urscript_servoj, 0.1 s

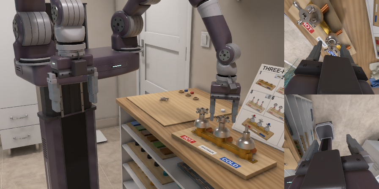R joints 3 0 38 110 0 32 -3, 358 -206 260, 0 0 -100, 0 -100 0, 94. L joints 14 41 32 79 0 29 113, 473 288 125, -1 0 -100, 80 60 -1, 62. Torso joints 860. Base. Camera 1013 -526 491, -74 61 -29, 64 77 -1
servoj([0.0600, 0.0028, 0.6598, 1.9253, -0.0013, 0.5540, -0.0588]) # right
rq_move(0) # right
servoj([0.2371, 0.7084, 0.5503, 1.3821, 0.0022, 0.5102, 1.9744]) # left
rq_move(86) # left
set_torso([0.860])
set_base([0.000, 0.000, 0.0000])

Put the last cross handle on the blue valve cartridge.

servoj([0.0599, 0.0012, 0.6601, 1.9269, -0.0013, 0.5533, -0.0587]) # right
servoj([0.2540, 0.6088, 0.5500, 1.4534, 0.0021, 0.5369, 1.9578]) # left
